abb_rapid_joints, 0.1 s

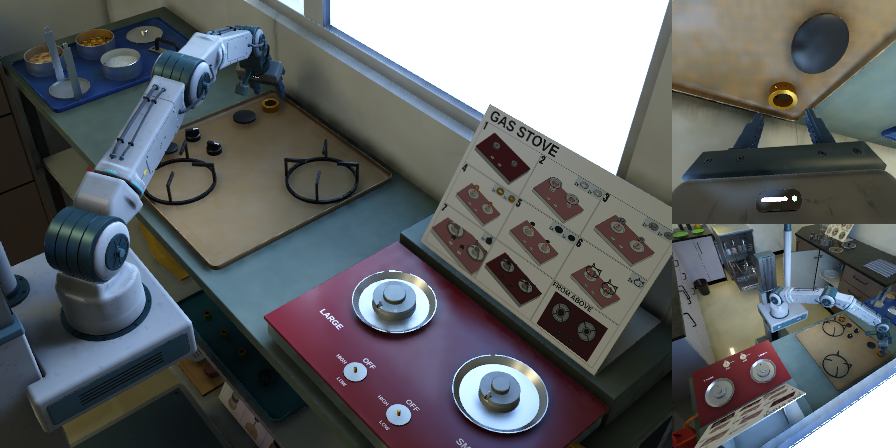R joints -32 66 7 46 -10 41 5, 728 454 59, 40 26 -88, -56 83 0, 59. Torso joints 454. Base. Camera -189 -1023 1114, 46 60 -66, 79 -61 0
MoveAbsJ [-31.5,65.8,7.4,45.5,-10.1,40.7,5.0], vmax, fine, tool0;
g_MoveTo 59.4;
Set_torso [454.4];
Set_base [0.0,0.0,0.0];

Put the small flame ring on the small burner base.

MoveAbsJ [-31.5,66.0,7.4,45.6,-10.1,40.4,5.1], vmax, fine, tool0;
